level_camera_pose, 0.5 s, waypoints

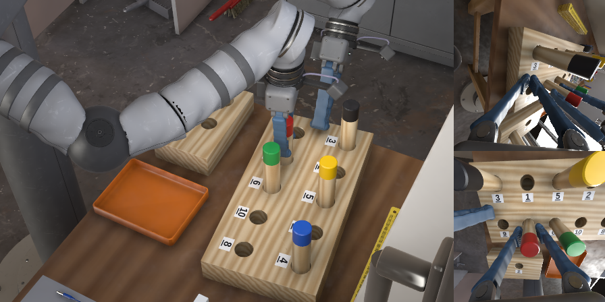R 53 973 921, 0 100 0, -24 0 -97, 28. L 127 1008 998, -25 75 -62, -27 -67 -69, 0. Camera 1073, -4 73 68, 100 5 0
R513743480500600500476500403028 L532752500475575438473433431000

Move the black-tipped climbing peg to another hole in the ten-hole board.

R513743480500600500476500403054 L532753500475575438473433431000
